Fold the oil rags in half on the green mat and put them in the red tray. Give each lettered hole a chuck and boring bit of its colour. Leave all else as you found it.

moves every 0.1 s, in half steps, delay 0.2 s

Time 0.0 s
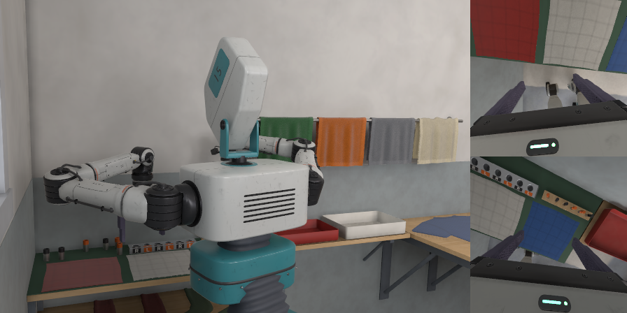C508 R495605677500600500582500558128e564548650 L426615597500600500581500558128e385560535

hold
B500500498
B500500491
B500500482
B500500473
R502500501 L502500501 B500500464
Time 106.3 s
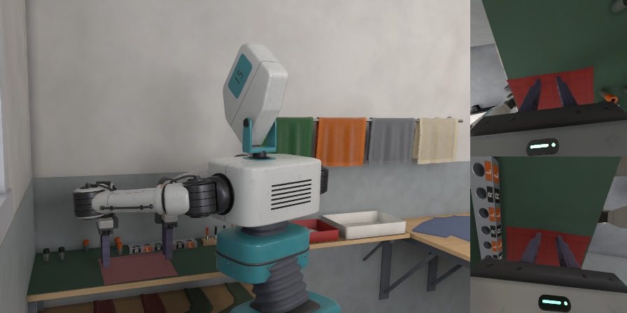C508 R439647641500600501535501406040e510565663 L388648620501600500464500593040e400574546

R500510500 L501510503
R500516500 L499516502
R500518500 L499518502
R500518500 L499518502
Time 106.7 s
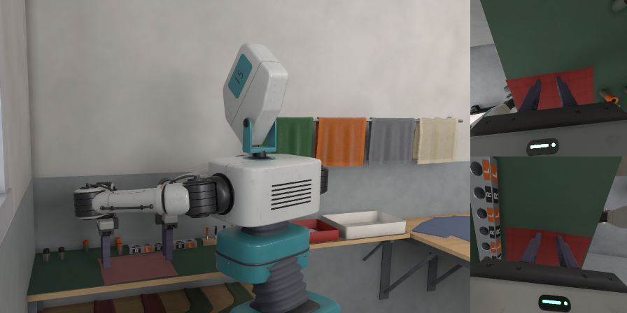C508 R439648642500600500535500406040e510566663 L388649620500600500464500593040e400574546

R500518500 L499516502501502503500
R502516501 L499514502
R502512501 L500512500500500500500
R500506500
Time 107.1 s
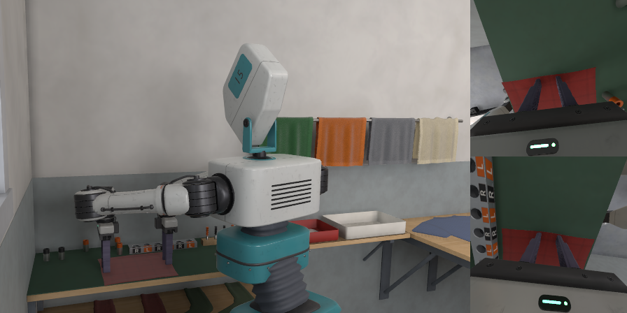C508 R439652641500600500535500406040e509568663 L388653621500600500465500594040e400576547

hold
hold
R500506500500500500494 L500506500500500500494
hold
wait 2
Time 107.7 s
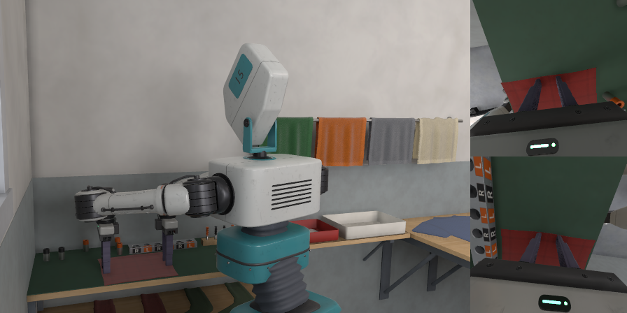C508 R440653641500600500535500406040e509568663 L388653621500600500465500594040e400576547

hold
hold
hold
hold
hold
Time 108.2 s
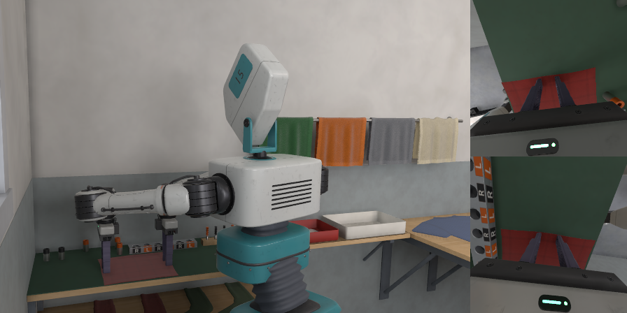C508 R440653641500600500535500407040e509568663 L388653621499600500465500594034e400576547

hold
R500504500498500499495 L500506500500500500495
hold
hold
hold
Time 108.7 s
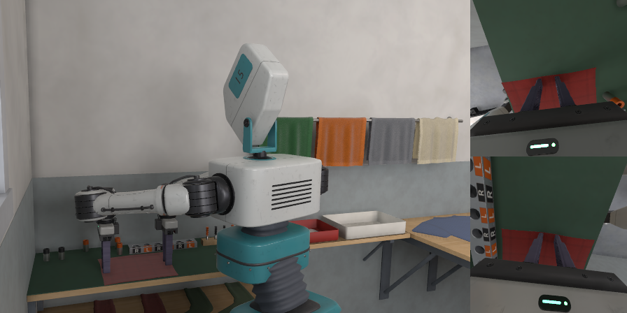C508 R440653641500600500536500407030e509569663 L388653621499600500465500594034e400576547

hold
hold
R500506500500500500494 L500506500501500498494
hold
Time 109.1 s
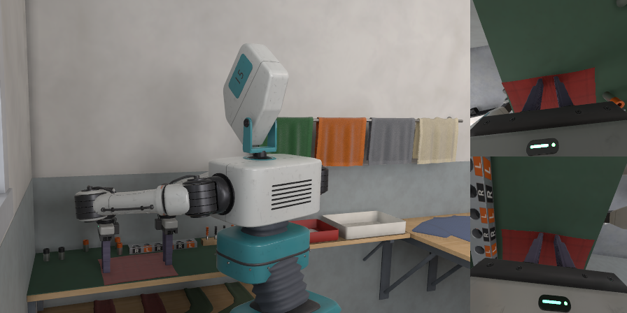C508 R440653641500600499536499407029e509569663 L388653621499600500465500594030e400576547

hold
hold
hold
hold
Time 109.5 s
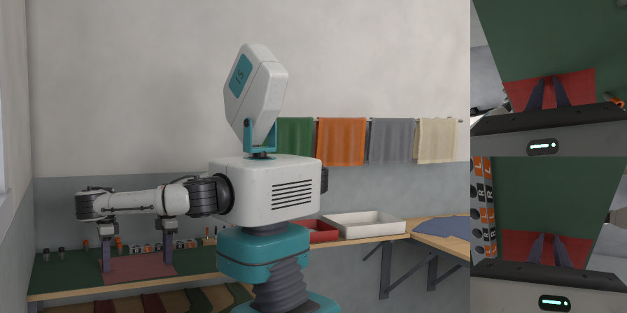C508 R440653641500600500536500407024e509569663 L388653621500600500465500594024e400576547

R500504500500500500495 L500506500500500500495
hold
hold
hold
hold
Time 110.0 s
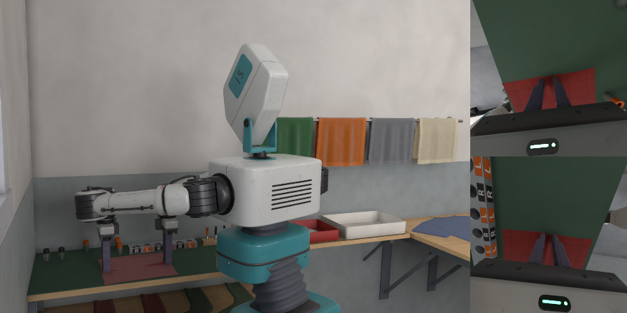C508 R440653641500600500536500407019e509568663 L388653621499600500465500594024e400576547

hold
R500506500498500499495 L498506499500500500494
hold
hold
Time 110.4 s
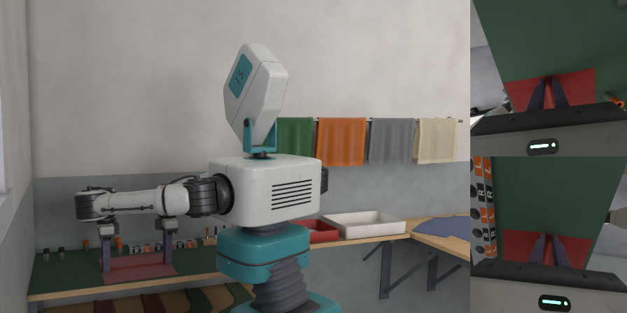C508 R439653641500600500536500407019e509568663 L388653621499600500465500594014e400576547

hold
R500504500500500500495 L498506499500500500496
hold
hold
